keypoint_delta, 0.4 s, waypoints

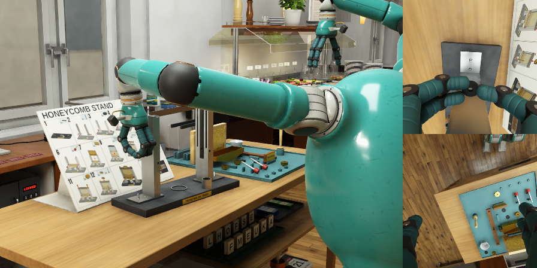R 443 104 1861, 1 100 0, -77 1 -64, 126, tips 0 -75 146, 12 74 147, -12 74 147. L -174 331 1369, 6 100 6, -74 0 68, 11, tips 0 17 130, 12 -9 129, -12 -14 132. Base. Camera 480, 0 19 98, 100 0 0

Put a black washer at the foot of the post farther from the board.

R500500501499501499500499498 L500560500508499494492499509t500497499i500500499m500506497 B500500500
